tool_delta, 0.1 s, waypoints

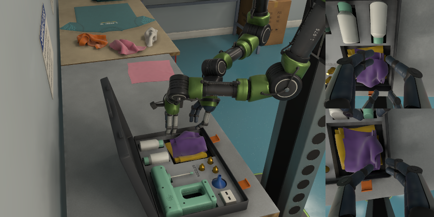R 137 793 1077, -36 93 1, -26 -12 96, 26, tips 0 -22 145, 12 21 147, -12 21 146. L 24 792 1036, -10 99 -5, -17 3 99, 26, tips 0 22 145, 12 -21 146, -12 -21 146. Base. Camera 884, 0 56 83, 100 0 0

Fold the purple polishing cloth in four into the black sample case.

R495526477500500500501t500500500i500501500m500500500 L504516478500500500499t500500500i500500500m500500500 B500501500
